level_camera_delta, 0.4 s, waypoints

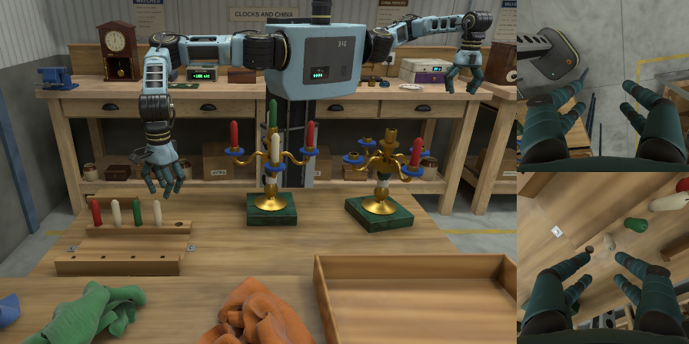R -247 447 867, 1 100 1, -83 0 55, 32, tips 18 -24 131, 19 24 131, -19 24 131, -19 -24 131. L 716 262 1291, 0 100 0, 99 0 -14, 52, tips 19 34 131, 19 -34 131, -19 -34 131, -19 34 131. Base. Camera 574, 0 42 91, 100 -1 0

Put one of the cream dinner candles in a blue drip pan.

R489550500499501501501t500500500i500500500m500500500r500500500 L500500500500500500499t500500500i500500500m500500500r500501500 B500500500
